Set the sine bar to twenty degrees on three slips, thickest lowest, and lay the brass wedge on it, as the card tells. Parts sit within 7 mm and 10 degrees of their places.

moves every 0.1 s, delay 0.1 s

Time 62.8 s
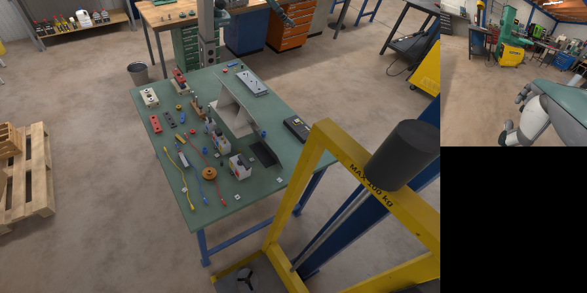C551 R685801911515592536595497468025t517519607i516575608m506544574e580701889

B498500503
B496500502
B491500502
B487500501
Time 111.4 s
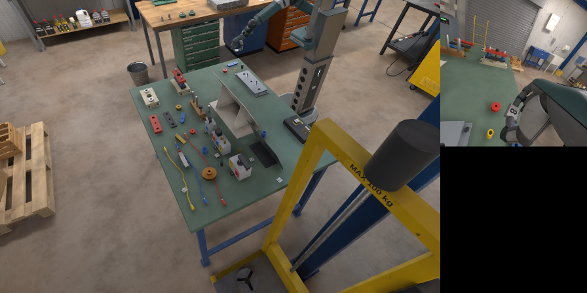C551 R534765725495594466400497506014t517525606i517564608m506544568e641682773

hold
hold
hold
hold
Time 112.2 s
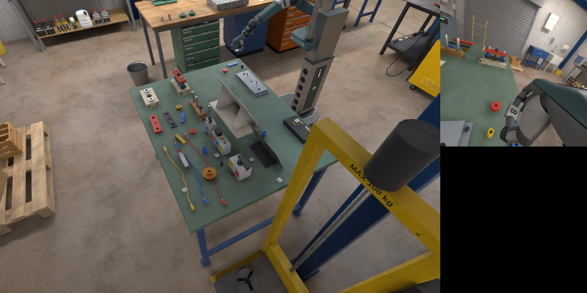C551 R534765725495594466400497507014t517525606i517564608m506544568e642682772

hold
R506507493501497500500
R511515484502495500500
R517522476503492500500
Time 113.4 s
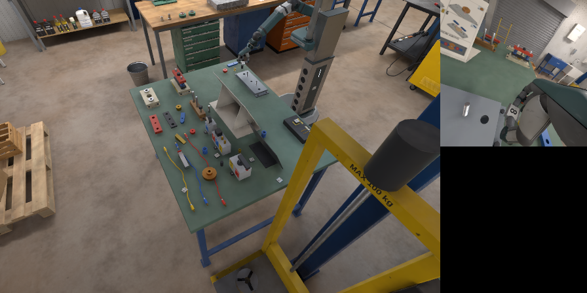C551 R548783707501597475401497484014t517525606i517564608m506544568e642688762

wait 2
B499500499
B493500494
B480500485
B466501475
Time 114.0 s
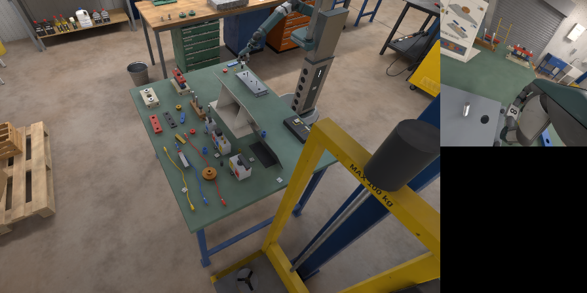C551 R548783707501597475401497485014t517525606i517564608m506544568e643688762

R501499498 B453501467
R500499500 B444502460
R500500501 B438502455
B437503452
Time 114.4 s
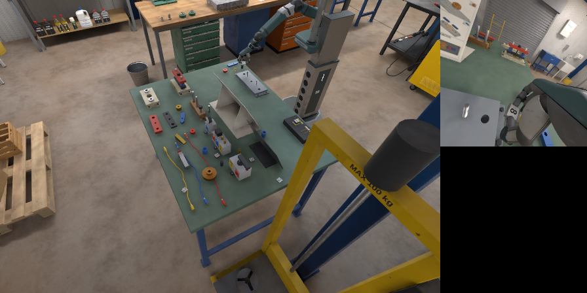C551 R549783707498597475400497494014t517525606i517564608m506544568e649688753

B439502454
B445502459
B454501466
B466501473
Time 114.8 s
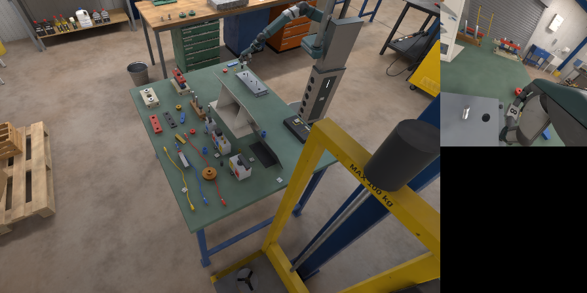C551 R552783707495597476400497509014t517525606i517564608m506544568e657688737

B480500484
R500500500 B491500496
B491500509
B480500523
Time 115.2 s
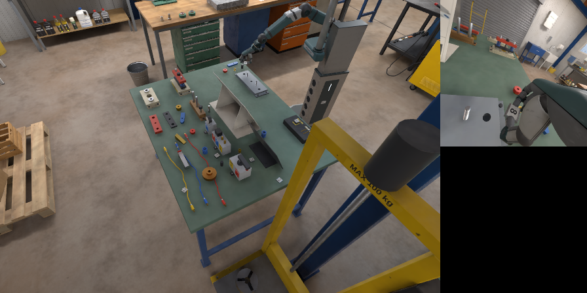C551 R553783707494597476401497512014t517525606i517564608m506544568e659688733

R501499497 B467499539
R501499495 B455498553
B446497563
B439496570
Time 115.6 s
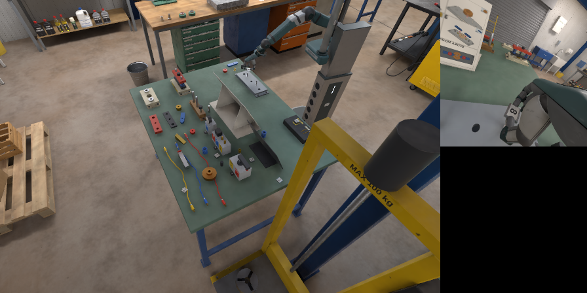C551 R561783669497597475400497500014t517525606i517564608m506544568e665688704

R501499499 B435496575
B433495577
B433495577
B436495574
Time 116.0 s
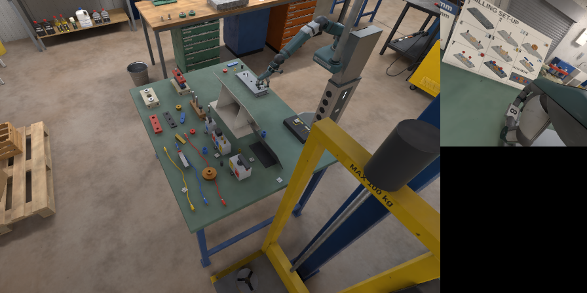C551 R588784606503597475402497478014t517525606i517564608m506544568e682688663

R501499501 B442496565
R501499502500500500500 B450497556
B460498544
R499499502 B471499532
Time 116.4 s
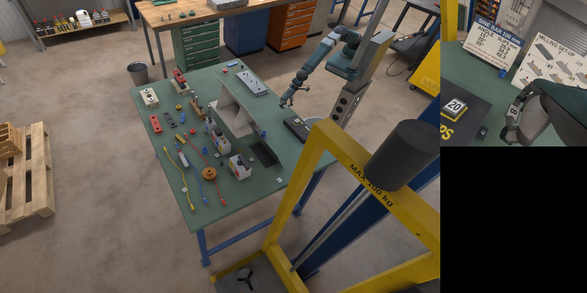C551 R618783563507597476408497462014t517525606i517564608m506544568e697688639

B484499518
R498500502
R498500502
hold
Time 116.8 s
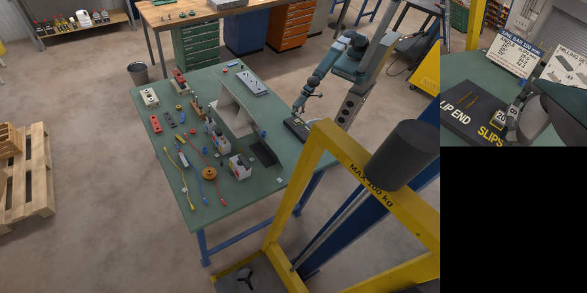C551 R630783549508597476410497456014t517525606i517564608m506544568e705688629

hold
hold
hold
hold
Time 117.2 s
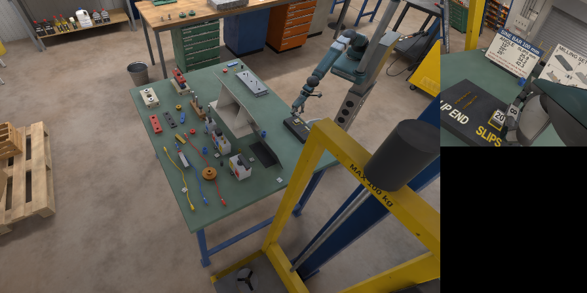C551 R630783549508597476410497456014t517525606i517564608m506544568e705688629

R502507494
R503514488500499500500
R502519489
R501517494500499500500
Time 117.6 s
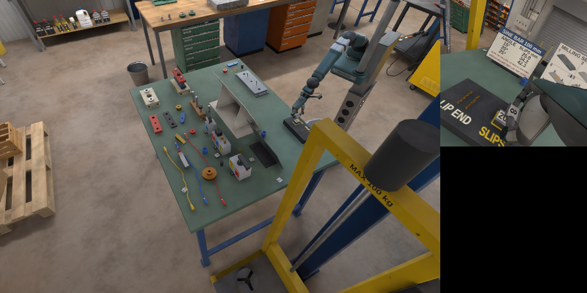C551 R631786547509597476410497456014t517525606i517564608m506544568e705691627

R501514498
R501511500
R500506501
R500502501
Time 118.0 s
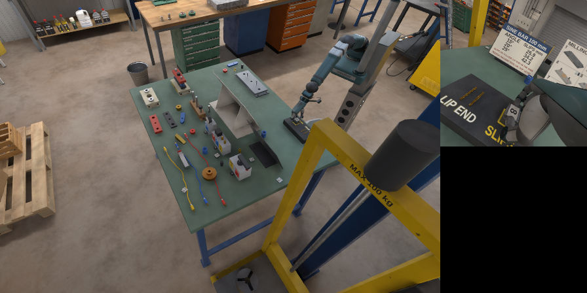C551 R631793545509597477411497455014t517525606i517564608m506544568e703696626

hold
hold
Rt500501500i501498499
Rt501500500i500499500
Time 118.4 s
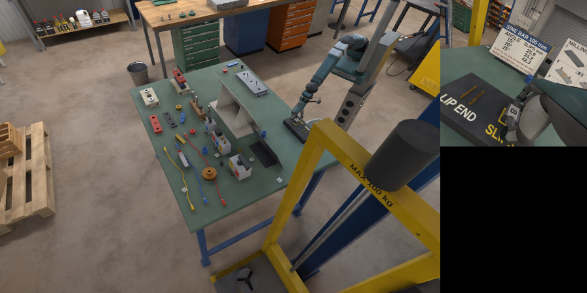C551 R631793545509597477411497455014t517525606i517564608m506544568e703696626

Rt500498500i500502500
Rt499495500i499504500
Rt498492501i499511499m500500502
Rt498493500m500499504
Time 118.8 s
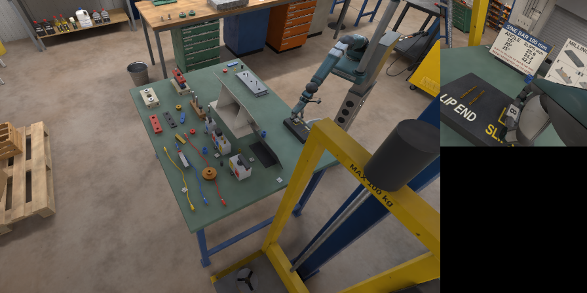C551 R631793545509597477411497455019t517522606i517567608m506544568e703696626

Rt499498500i499506499m500499505
Rt500501500
R500492501m500500503
R501479503
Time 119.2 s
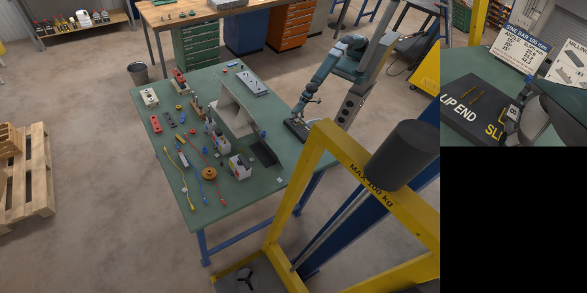C551 R631793545509597477411497455026t516518607i516575607m506543572e703696626

R504472513500501500500
R508475529500503500500
R512484543499505499500
R515494550499505499500
